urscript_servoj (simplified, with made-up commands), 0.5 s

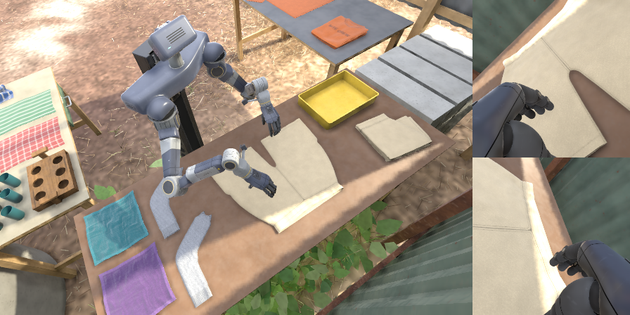R joints 49 65 -63 95 49 -80 13, 571 -230 943, 7 -9 -99, 95 30 4, 87, tips 15 -4 125, 21 98 126, 4 99 125, -12 99 122, -28 100 105. L joints 40 38 -53 119 40 -98 5, 434 118 910, -1 0 -100, -83 56 1, 78, tips 15 -3 127, 21 -95 127, 4 -98 126, -12 -98 122, -28 -97 106. Torso joints 520. Base. Camera 791 -654 1959, -33 43 -84, 86 50 -9
right: servoj([0.8567, 1.1338, -1.1058, 1.6661, 0.8564, -1.3920, 0.2234])
right: rq_move(24)
right: set_thumb([0.015, -0.004, 0.125])
right: set_index([0.021, 0.098, 0.126])
right: set_middle([0.004, 0.099, 0.125])
right: set_ring([-0.012, 0.099, 0.122])
right: set_little([-0.028, 0.100, 0.105])
left: servoj([0.7041, 0.6570, -0.9283, 2.0844, 0.6932, -1.7182, 0.0834])
left: rq_move(48)
left: set_thumb([0.015, -0.003, 0.127])
left: set_index([0.021, -0.095, 0.127])
left: set_middle([0.004, -0.098, 0.126])
left: set_ring([-0.012, -0.098, 0.122])
left: set_little([-0.028, -0.097, 0.106])
set_torso([0.520])
set_base([0.000, 0.000, 0.0000])

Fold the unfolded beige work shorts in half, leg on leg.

right: servoj([0.8611, 1.1257, -1.1116, 1.5824, 0.9020, -1.3022, 0.0425])
right: rq_move(31)
right: set_thumb([0.015, -0.003, 0.124])
right: set_index([0.021, 0.097, 0.125])
right: set_middle([0.004, 0.097, 0.126])
right: set_ring([-0.012, 0.097, 0.122])
right: set_little([-0.028, 0.097, 0.106])
left: servoj([0.6012, 0.6863, -0.9447, 2.0656, 0.7699, -1.6929, 0.0327])
left: rq_move(51)
left: set_thumb([0.015, 0.000, 0.125])
left: set_index([0.021, -0.096, 0.126])
left: set_middle([0.004, -0.094, 0.126])
left: set_ring([-0.012, -0.096, 0.122])
left: set_little([-0.028, -0.098, 0.106])
set_base([0.000, 0.000, -0.0002])
